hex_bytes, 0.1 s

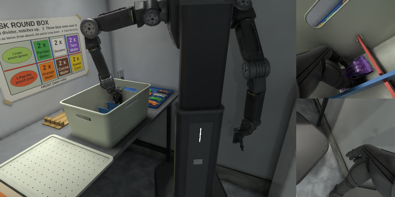R 502 745 956, 0 98 -21, -3 21 98, 81, tips 13 -10 103, 18 89 104, 3 90 105, -11 90 102, -24 88 86. L -203 551 1136, -4 99 -13, -32 -14 -94, 19, tips 12 -18 105, 12 -62 105, 6 -37 62, -8 -33 55, -18 -33 50. Base. Camera 1317, -1 41 91, 100 3 0

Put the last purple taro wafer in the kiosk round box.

8008008008008008000008008008008008008008008008008008008008008008007FF814776800800800D3F8007F37F380180C7F38008007F280080080080C8007F2800800800
